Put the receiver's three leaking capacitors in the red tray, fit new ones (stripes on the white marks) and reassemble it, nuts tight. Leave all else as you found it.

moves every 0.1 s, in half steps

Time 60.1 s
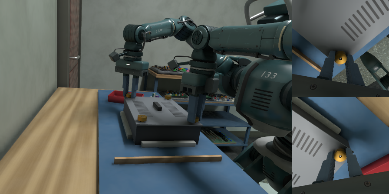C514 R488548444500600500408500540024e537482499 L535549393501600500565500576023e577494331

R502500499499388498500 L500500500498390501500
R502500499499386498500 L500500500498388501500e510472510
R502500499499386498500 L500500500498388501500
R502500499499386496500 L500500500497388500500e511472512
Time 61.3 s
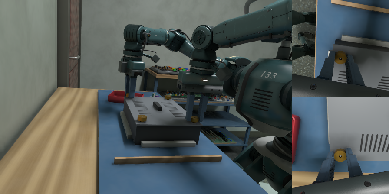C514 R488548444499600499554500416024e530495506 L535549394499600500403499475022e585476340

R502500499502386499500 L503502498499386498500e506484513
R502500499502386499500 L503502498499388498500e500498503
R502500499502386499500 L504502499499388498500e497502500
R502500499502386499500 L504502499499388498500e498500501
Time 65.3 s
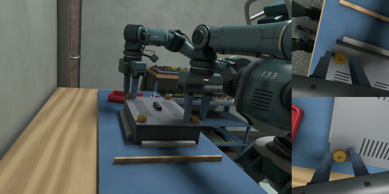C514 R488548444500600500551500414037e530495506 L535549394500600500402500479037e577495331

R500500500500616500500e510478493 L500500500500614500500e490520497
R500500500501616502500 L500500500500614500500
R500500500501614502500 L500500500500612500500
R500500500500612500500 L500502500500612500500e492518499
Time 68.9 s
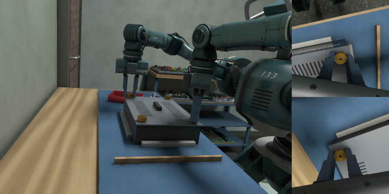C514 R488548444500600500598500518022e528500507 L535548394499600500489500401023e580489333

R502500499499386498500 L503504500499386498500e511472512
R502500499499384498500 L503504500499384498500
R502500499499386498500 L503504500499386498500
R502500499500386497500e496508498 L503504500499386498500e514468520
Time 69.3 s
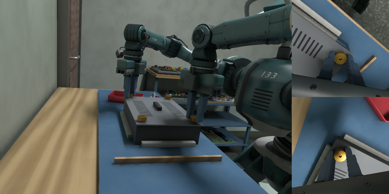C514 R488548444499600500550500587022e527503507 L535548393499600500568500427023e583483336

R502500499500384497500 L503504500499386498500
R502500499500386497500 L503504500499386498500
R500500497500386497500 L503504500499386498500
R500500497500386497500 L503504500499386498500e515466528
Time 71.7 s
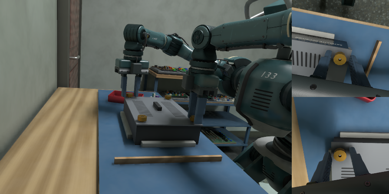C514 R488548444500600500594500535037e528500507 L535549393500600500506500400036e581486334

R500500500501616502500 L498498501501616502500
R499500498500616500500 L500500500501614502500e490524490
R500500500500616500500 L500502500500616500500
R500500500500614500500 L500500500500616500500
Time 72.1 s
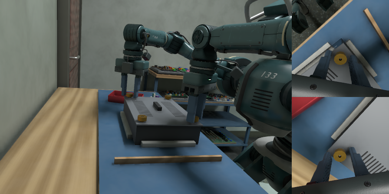C514 R488548444500600500588500452037e529498506 L535549394500600500428500430036e579492332

R500500500501614502500e508480497 L500500500500614500500e490522493
R500500500501614502500 L500500500500614500500
R500500500501616502500 L500500500500616500500
R500502500500614500500 L500500500502614499500e492522496
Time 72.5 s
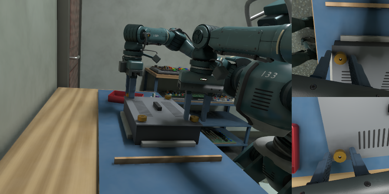C514 R488548444500600500521500402037e530494505 L535549393500600500400500509036e576497330

R500498500500614500500 L500500500500614500500
R501498502500616500500e511476492 L500500500500614500500
R500500500501614502500 L500500500500614500500
R500500500501612502500 L500500500500614500500e493516500
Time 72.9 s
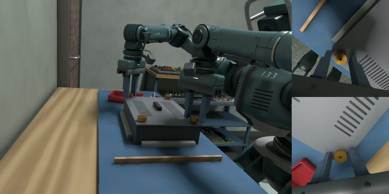C514 R488548444500600500440500420037e532490504 L535549393500600500441500581036e574502329

R500500500501616502500 L500500500500616500500
R500500500500614500500 L500500500500614500500
R500500500500614500500 L500500500500614500500e493514500
R500500503501614502500 L500500500500614500500
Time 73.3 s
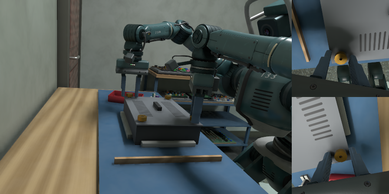C514 R488548444500600500400500494037e535486502 L535549393500600500523500597036e573506329

R500500500501614502500 L500500500500614500500
R500500500500608500463e516476481 L500500500500608500463
R500500500500566500500 L500500500498566501500
R500498500500524500500 L500500500498524501500
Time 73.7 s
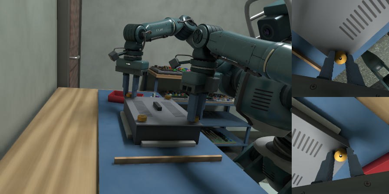C514 R488548444500600500415500553024e538481498 L535549394500600500575500566023e572509329

hold
hold
hold
R500500500500490500500 L500500500500492500500
R502500499500452500500 L500500500500452500500e504488499
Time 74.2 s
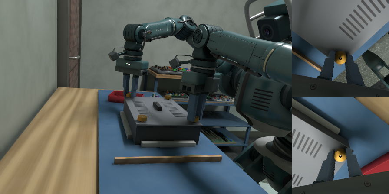C514 R488548444500600500414500551023e537481499 L535549394500600500574500567022e572509329

R502500499499410498500 L500500500500410500500
R502500499499388498500 L500500500500388500500
R502500499499384498500 L499500498500386500500e508480501
R502500499500384497500 L499500498500384500500
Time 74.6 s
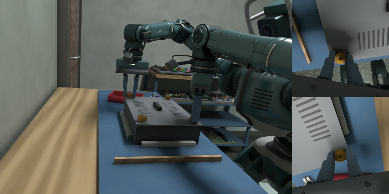C514 R488548444499600500402499478023e535486502 L535549394500600500508500600022e573505329

R502500499500386497500 L499500498500384500500
R502500499500386497500 L499500498500384500500e508478501
R502498499500384497500 L499500498500384500500
R502498499500384497500e491516504 L499500498500384500500
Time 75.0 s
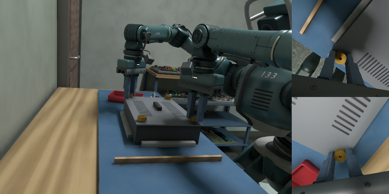C514 R488548444499600499452499412023e532490505 L535548394500600500430500571022e575501330

R502498499500384497500 L499500498500384500500
R502498499500386497500 L499500498500386500500e513476501
R502498499502384499500 L500500500500386500500
R502498499502386499500 L502500499498386501500
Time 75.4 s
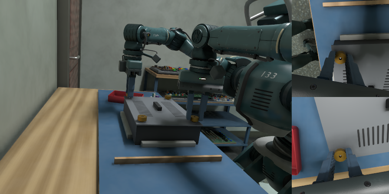C514 R488548444500600499535499406023e530494506 L535548394501600500400501494022e577496331

R502498499502384499500 L502500499498384501500e512476504
R502498499502386499500 L502500499498384501500
R502498499502386499500 L502500499498384501500
R502496499499384498500e497508500 L502498499498386501500e511472509
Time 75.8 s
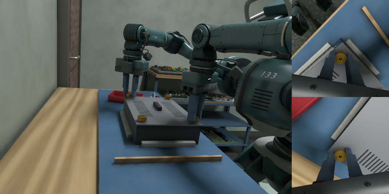C514 R488548444500600500594500465023e529498507 L535548394500600501440501420022e579492332

R502496499499384498500 L502498499497386500500
R502496499500386497500 L502498499497386500500e512468514
R502496499500386497500 L503498500497384500500
R502496499500384497500 L503498500497384500500
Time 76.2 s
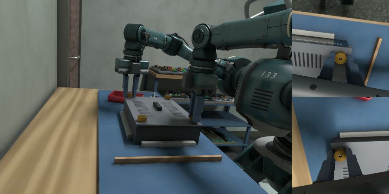C514 R488548444499600500587501549023e528501507 L535548393500600501522501402022e581486334

R502496499500386497500 L503498500499386498500e513468518
R502496499500384497500 L503498500499386498500
R502494499500384497500 L503498500499386498500
R502494499500386497500 L503498500499386498500
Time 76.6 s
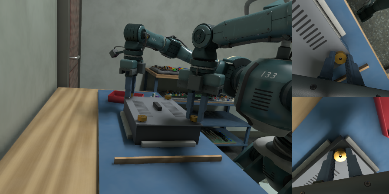C514 R488548444500600500520500598023e527504507 L535548393499600501588501452022e584479337

R500494497502386499500e498504494 L503498500498384497500e514464530
R500494497500386500500 L503498500498386497500
R500494497500394500500 L503498500498394497500
R500494497500432500500 L503498500499434498500
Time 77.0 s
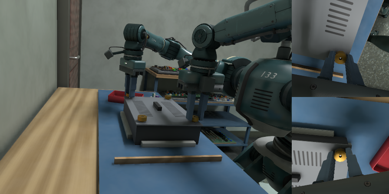C514 R488548444500600500441500581023e526506507 L535548393499600500594501533022e588472343

L503498500499476498500
R500494497500496500500
hold
hold
L503496500
L503494500
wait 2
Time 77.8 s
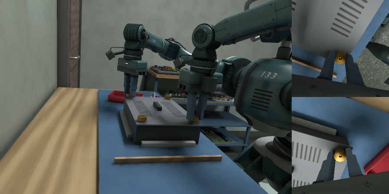C514 R488548444500600500432500573023e526506507 L535548393499600500590501544022e588471344

R500494497500502500510 L503494500499502498510
R500494497500502500507 L503494500500502497508
R502496499
hold
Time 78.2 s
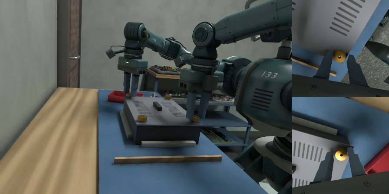C514 R488547444500600500432500574030e526506507 L535547393500600500590500543030e588471344

R501502502500526500507 L497500500500526500507
R501500502500572500500 L500500500500570500500
R500500500500604500500e503486498 L500500500500602500500
R499502498500614500500 L500502500500614500500
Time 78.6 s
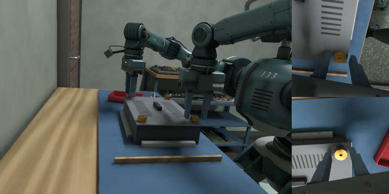C514 R488547444500600500472500596037e526505507 L535547394500600500600500500037e586475341

R500502500501614502500 L499502498501616502500e487530478
R500500500501614502500 L499502498501616502500
R500500500500614500500 L500500500500614500500
R498500501500616500500 L500500500502614499500
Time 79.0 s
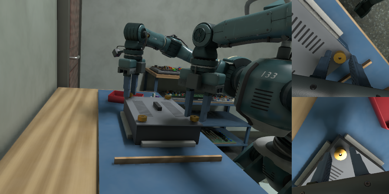C514 R488547444500600500554500584037e527502507 L535547393500600500565500424037e583482336

R498500501501614502500e506484501 L498500501502614499500e488526486
R500500500501614502500 L500500500500616500500
R503500500500614500500 L500500500500614500500
R500500500498614501500 L500502500500614500500
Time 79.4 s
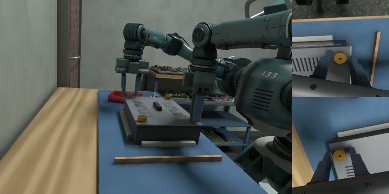C514 R488547444501600500599499514037e528500506 L535548393500600500484500401037e580488333

R500500500500614503500e509482499 L500502500501612502500e491524491
R500502500501614502500 L500500500502614499500
R500500500500614500500 L500500500500616500500
R500500500500616500500 L500502500500614500500e491520494
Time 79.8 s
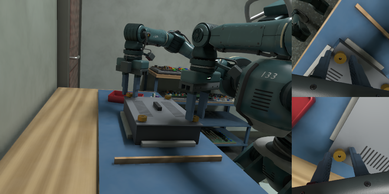C514 R488547444500600500576500435037e529497506 L535548393500600500415500447037e578494331

R500500500500616500500 L500500500500614500500
R500500500501612502500e510478493 L500500500500614500500
R498500501501616502500 L500502500502616499500
R500500500500616500500 L500502500500616500500e490520497
